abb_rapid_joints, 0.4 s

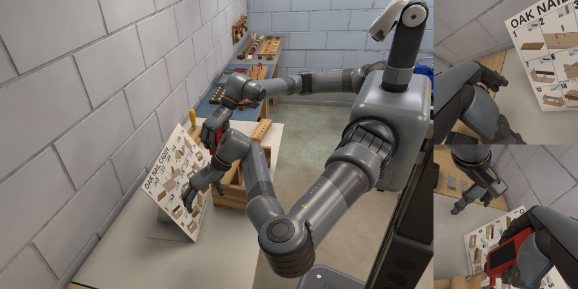R joints 68 29 -55 104 66 -65 13, 528 151 316, 4 9 -100, 36 93 10, 33, tips 0 18 121, 25 63 123, 6 72 124, -14 68 122. L joints 20 79 -34 137 37 -98 106, 482 320 231, 0 0 -100, -65 -76 0, 96, tips 16 10 123, 29 -102 125, 6 -104 124, -18 -104 121. Torso joints 774. Base. Camera 53 839 892, 47 -68 -57, -85 -52 -8
T_ROB_R: MoveAbsJ [67.8,28.8,-54.7,103.9,66.1,-64.7,13.4], vmax, fine, tool0;
T_ROB_R: g_MoveTo 32.7;
T_ROB_R: Set_thumb [-0.1,18.3,120.9];
T_ROB_R: Set_index [25.0,63.3,123.0];
T_ROB_R: Set_middle [5.6,71.7,124.2];
T_ROB_R: Set_ring [-14.4,67.7,121.7];
T_ROB_L: MoveAbsJ [20.2,78.8,-33.9,136.5,37.4,-98.2,105.9], vmax, fine, tool0;
T_ROB_L: g_MoveTo 96.0;
T_ROB_L: Set_thumb [16.5,9.8,122.5];
T_ROB_L: Set_index [28.6,-101.7,124.9];
T_ROB_L: Set_middle [5.6,-103.5,124.1];
T_ROB_L: Set_ring [-17.7,-103.7,120.9];
Set_torso [774.3];
Set_base [0.0,0.0,0.0];

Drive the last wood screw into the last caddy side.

T_ROB_R: MoveAbsJ [67.8,28.7,-55.0,103.8,65.8,-64.8,13.5], vmax, fine, tool0;
T_ROB_R: g_MoveTo 17.4;
T_ROB_R: Set_thumb [19.1,71.5,98.6];
T_ROB_R: Set_index [23.0,39.1,112.0];
T_ROB_R: Set_middle [5.6,52.3,117.5];
T_ROB_R: Set_ring [-13.4,60.2,119.6];
T_ROB_L: MoveAbsJ [20.3,78.6,-34.0,136.4,37.4,-98.2,105.8], vmax, fine, tool0;
T_ROB_L: g_MoveTo 95.9;
T_ROB_L: Set_thumb [16.6,10.0,122.5];
T_ROB_L: Set_index [28.3,-102.9,124.8];
T_ROB_L: Set_middle [5.6,-103.7,124.0];
T_ROB_L: Set_ring [-17.9,-103.8,120.8];
